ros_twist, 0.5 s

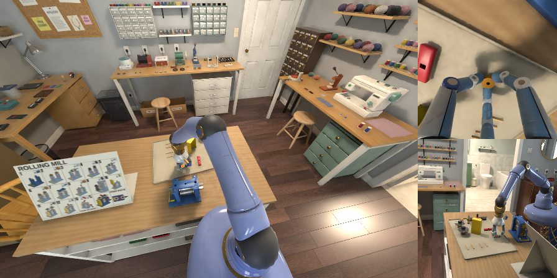R 543 214 18, 0 0 -100, -3 100 0, 19, tips 0 -16 146, 15 9 146, -16 9 146. Base. Camera 20 137 784, 69 -12 -72, -17 -98 0

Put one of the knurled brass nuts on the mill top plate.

twist: {linear: {x: 0.000, y: 0.001, z: 0.061}, angular: {x: 0.00, y: 0.00, z: 0.00}}
gripper: {position: 0.004}
thumb: {thumb_x: 0.000, thumb_y: 0.000, thumb_z: 0.000}
index: {index_x: 0.000, index_y: 0.000, index_z: 0.000}
middle: {middle_x: 0.000, middle_y: 0.000, middle_z: 0.000}
cmd_vel: {linear: {x: 0.000, y: 0.000}, angular: {z: 0.000}}
